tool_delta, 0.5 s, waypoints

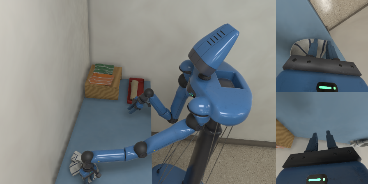R 46 1269 1486, -57 82 2, 26 20 -95, 30. L -192 1389 927, 0 100 0, -74 0 -68, 30. Base. Camera 2245, 5 59 81, 100 -9 0

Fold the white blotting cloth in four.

L499500505500500500495 B500500500
